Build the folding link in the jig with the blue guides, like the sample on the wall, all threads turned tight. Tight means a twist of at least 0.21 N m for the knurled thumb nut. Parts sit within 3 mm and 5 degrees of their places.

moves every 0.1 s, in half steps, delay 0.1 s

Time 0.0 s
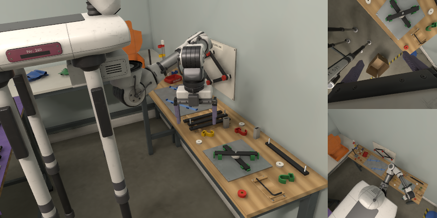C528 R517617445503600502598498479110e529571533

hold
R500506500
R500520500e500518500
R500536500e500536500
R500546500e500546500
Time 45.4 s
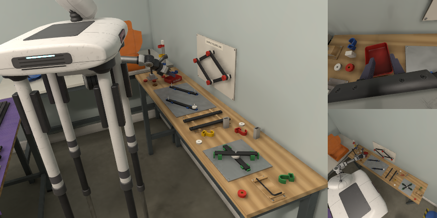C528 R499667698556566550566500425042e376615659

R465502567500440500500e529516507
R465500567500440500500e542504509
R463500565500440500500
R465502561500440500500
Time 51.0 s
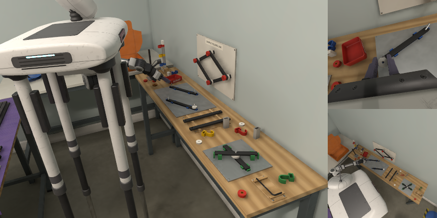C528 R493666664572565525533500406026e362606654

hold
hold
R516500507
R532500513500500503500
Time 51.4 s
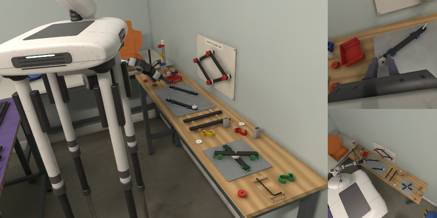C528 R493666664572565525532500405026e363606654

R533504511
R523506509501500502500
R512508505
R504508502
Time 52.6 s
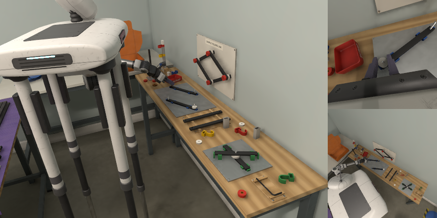C528 R500672667571566525532501405026e370611657

hold
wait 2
R500500500500500500510
R500500500500500500509
hold
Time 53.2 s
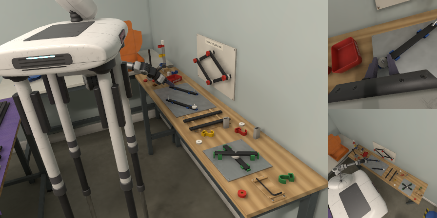C528 R499674667571565525532501405026e369612657

hold
hold
hold
R502488499
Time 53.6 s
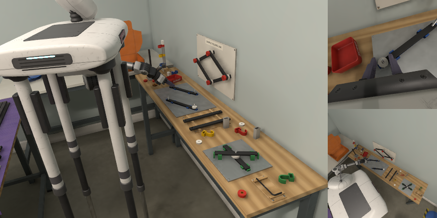C528 R499674667571565525532501405035e369612657

R502468499500504500500
R513460478500510500500e508452501
R533470446500516500500e532464507
R551484418500520500500
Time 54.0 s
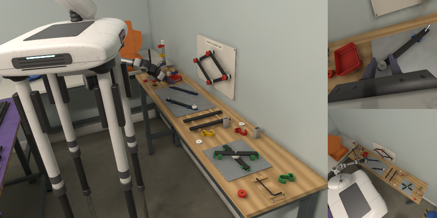C528 R502667661573565520526501403035e372605657

R559494408500522500500
R559498405500522500500e565510515
R559500405500520500500e570508514
R557502404500520500500e573510512
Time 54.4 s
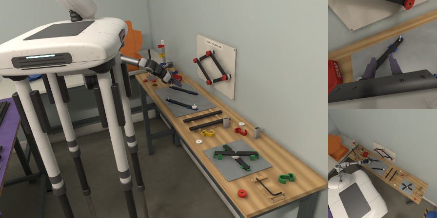C528 R515666642575565509511501401035e386607660

R557502404499522498500e575510507
R557500407499522498500e575508505
R557500407500520500500e584508500
R557500404500520500500e584506497
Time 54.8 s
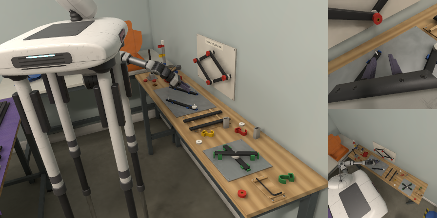C528 R527667621576565497495501400035e402608661

R557500404499522498500e584506491
R556498405499522498500e588500486
R556498405500522500500
R556500405500520500500
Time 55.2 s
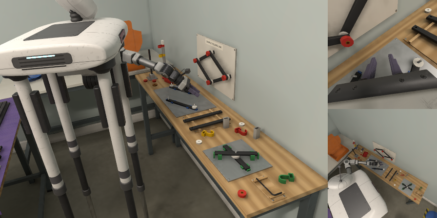C528 R539666601574565485479501402035e421609659

R556504405500520500500
R556500405499522498500e588498465
R556498405499522498500e583490461
R556498405500520500500e583494456
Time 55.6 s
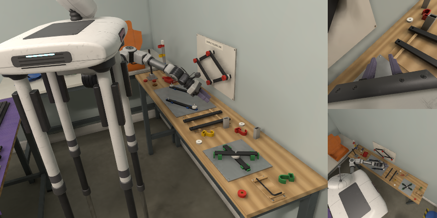C528 R551667580571565473464501407035e440609652

R556498405500520500500e584498450
R556498405499522498500e577494448
R553502405499522498500e574496442
R554500407500520500500e572496436
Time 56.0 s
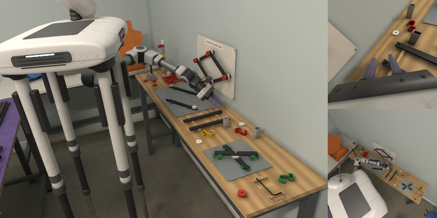C528 R563667560566565462450500413035e457608640

R556496405500520500500e570496430
R553500411499520498500e561510435
R545500423499518498500
R535500439499514498500
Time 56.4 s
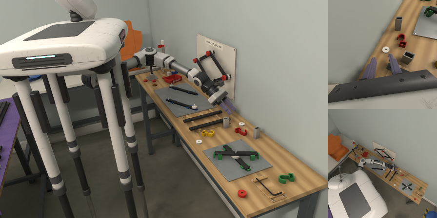C528 R574667541560564453438500422035e471609626

R525502455500510500500
R516498476
hold
R502500499
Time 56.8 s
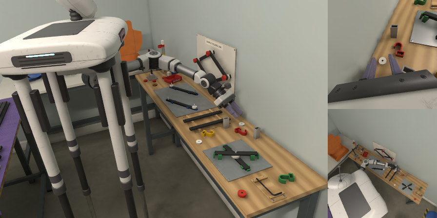C528 R578667534558565450434500424035e475612620

hold
hold
R509504498501506502500
R517508496503514503500
R522520492503518503500
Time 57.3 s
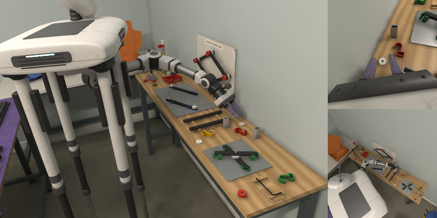C528 R579667534556565449432500426035e476614619

R519532492501516502500
R512536495501510502500
R504534499
R502530499
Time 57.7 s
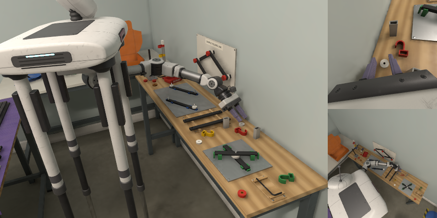C528 R582674533549567444425500434035e478622614

R500528500
R500516500
hold
R500500500
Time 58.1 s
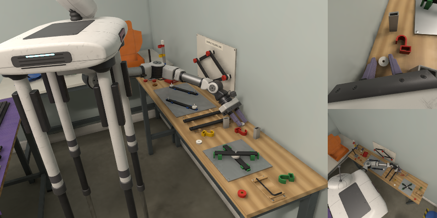C528 R582678533549567445425500433035e478624614

hold
R500500500500500500465
hold
hold
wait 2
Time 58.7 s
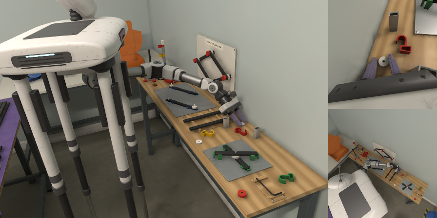C528 R582679533549567445425500433026e478624614

hold
R498496501
R497480505500498500500
R492462515500496500500
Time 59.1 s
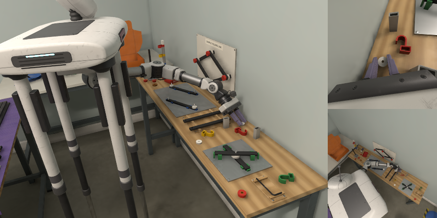C528 R582677533550567445426500433026e477623615

R483446533500492500500
R472440550500488500500
R460456571500484500500
R453482584500480500500e448444568
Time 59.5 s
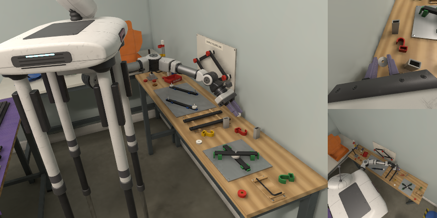C528 R577666543555567450432501427026e471612625

R450498590498476501500
R449500591500474503500
R450500592501476502500
R448502594500476500500
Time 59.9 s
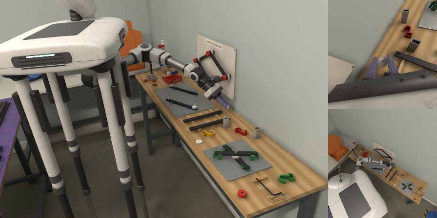C528 R566665563563567460446500416026e458602639

R448502594500474500500
R448502594501474502500
R450500592501476502500
R450500592498476501500
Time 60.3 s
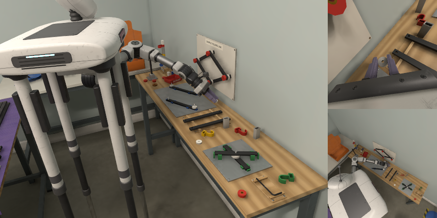C528 R555665583569567473463500407026e442601649

R448500594500474500500e422504538
R448502594500474500500e422502532
R448502594500474500500e420502529
R448500594500476500500
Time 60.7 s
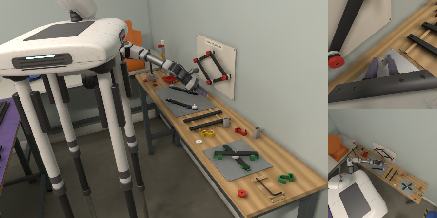C528 R544665603573567486481500402026e425602657

R448500594501476502500
R449500591500476500500
R452502583500478500500e435504510
R460502571500480500500e446498507
